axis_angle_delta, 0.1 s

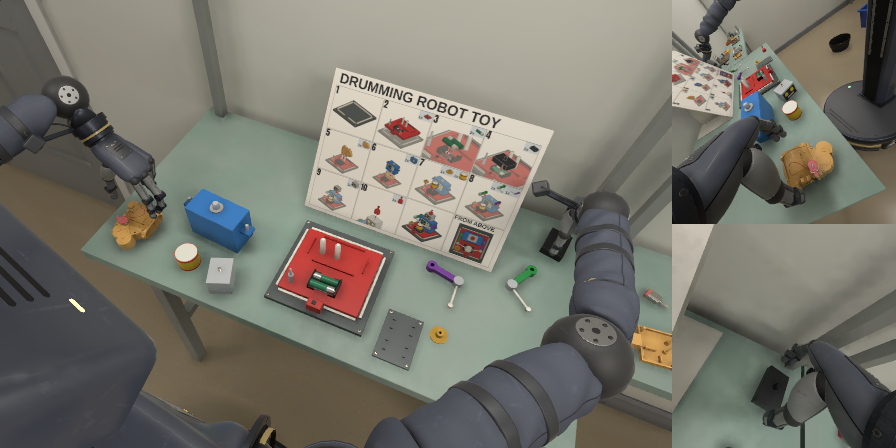R 699 -561 845, 1 -2 -100, 94 -33 2, 80, tips 15 -1 125, 23 93 126, 7 95 125, -10 40 66, -22 39 59. L 489 293 873, -13 3 -99, 11 99 1, 83, tips 15 2 124, 23 -96 126, 7 -96 125, -10 -40 66, -21 -39 60. Base. Camera 36 -214 1591, 59 12 -80, 27 -96 5

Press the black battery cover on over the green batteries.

right position: -0.1 -0.2 -2.1; rotation: 0.55 0.49 -0.67 1.0; gripper: 7.4; thumb: 0.0 0.4 0.0; index: 0.0 -0.1 0.0; middle: -0.1 -0.4 0.0; ring: 0.0 0.0 0.0; little: 0.0 -0.1 0.0
left position: 0.0 -0.1 0.0; rotation: 0.88 0.47 0.03 0.1; thumb: 0.0 0.0 0.0; index: 0.0 0.0 0.0; middle: 0.0 0.0 0.0; ring: 0.0 0.0 0.0; little: 0.0 0.0 0.0
base: 0.0 0.0 0.0
